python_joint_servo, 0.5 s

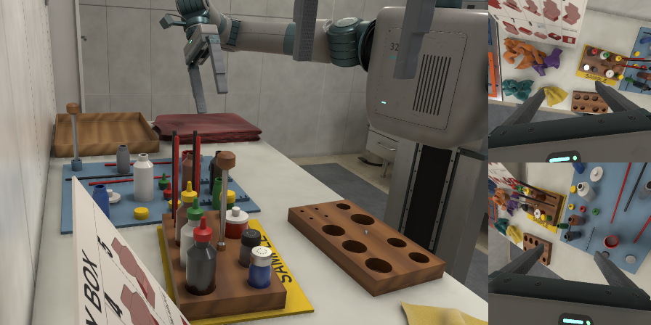R joints 66 82 -51 124 -65 79 -127, 450 -339 222, 10 52 -85, -17 -83 -53, 128. L joints 119 30 -96 77 -67 104 -131, 651 202 389, 0 0 -100, 0 -100 0, 128. Torso joints 654. Base. Camera 1044 499 429, -61 -72 -34, -77 63 7
right.servo_j([1.147, 1.438, -0.882, 2.158, -1.126, 1.375, -2.216])
right.gripper.move(0.128)
left.servo_j([2.078, 0.527, -1.671, 1.347, -1.175, 1.815, -2.294])
left.gripper.move(0.128)
torso.move(0.654)
base.move(0.000, 0.000, 0.000)

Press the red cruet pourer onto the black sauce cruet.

right.servo_j([1.442, 1.204, -1.138, 2.012, -1.190, 1.521, -2.141])
left.servo_j([2.077, 0.528, -1.671, 1.350, -1.175, 1.813, -2.292])
torso.move(0.655)
